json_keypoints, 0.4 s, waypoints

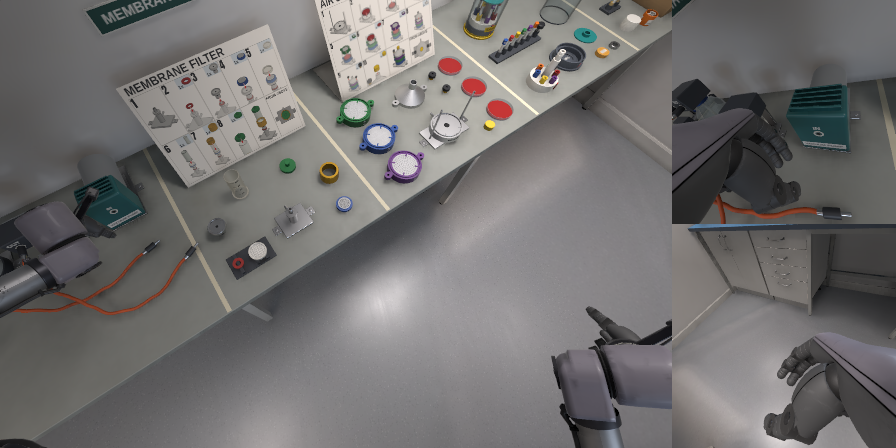R 395 -468 206, 70 3 -71, -39 -82 -41, 45, tips 15 17 124, 23 77 126, 5 77 125, -11 40 66, -27 38 59. L 347 626 132, 15 -10 -98, -6 -99 9, 27, tips 15 -26 124, 22 -67 125, 5 -67 125, -11 -40 66, -27 -38 60. Base. Camera 216 14 827, 38 9 -92, 24 -97 0
{"right": {"points": [311.0, -471.6, 292.0, 407.8, -441.2, 220.0, 382.5, -495.1, 193.0], "thumb": [15.2, 16.8, 124.2], "index": [23.2, 77.4, 125.6], "middle": [5.0, 77.0, 125.3], "ring": [-11.3, 40.3, 65.8], "little": [-27.1, 37.8, 59.1]}, "left": {"points": [329.6, 637.4, 249.6, 345.8, 602.5, 133.6, 348.4, 648.7, 129.4], "thumb": [15.1, -25.8, 124.3], "index": [22.3, -67.4, 125.2], "middle": [5.0, -67.2, 125.4], "ring": [-11.3, -39.6, 65.7], "little": [-27.1, -38.0, 59.7]}, "base": [0.0, 0.0, 0.000]}

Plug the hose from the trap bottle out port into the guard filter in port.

{"right": {"points": [311.2, -471.2, 292.0, 408.1, -440.6, 220.1, 382.6, -495.0, 192.9], "thumb": [15.1, 16.3, 124.4], "index": [23.7, 77.5, 125.4], "middle": [5.0, 77.6, 125.3], "ring": [-11.5, 40.3, 65.9], "little": [-27.4, 37.7, 59.2]}, "left": {"points": [297.4, 613.9, 188.9, 293.8, 589.5, 69.1, 315.7, 631.1, 69.2], "thumb": [15.3, -25.6, 124.5], "index": [22.4, -67.4, 125.2], "middle": [5.0, -67.0, 125.3], "ring": [-11.5, -39.6, 65.8], "little": [-26.9, -37.5, 59.1]}, "base": [0.0, -0.1, 0.000]}
